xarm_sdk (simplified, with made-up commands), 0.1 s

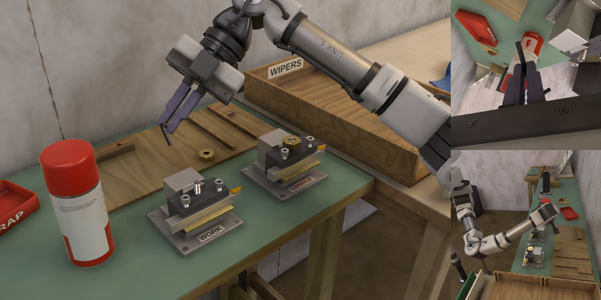R 741 -113 944, 12 74 -66, -81 -30 -50, 5. Base. Camera 291 246 1267, 57 -61 -55, -74 -67 -2
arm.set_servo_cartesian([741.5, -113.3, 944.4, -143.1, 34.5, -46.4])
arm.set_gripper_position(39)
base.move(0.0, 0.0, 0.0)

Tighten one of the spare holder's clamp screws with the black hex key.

arm.set_servo_cartesian([733.3, -99.9, 946.9, -134.3, 28.5, -31.8])
arm.set_gripper_position(0)
base.move(-0.2, 0.0, 0.0)
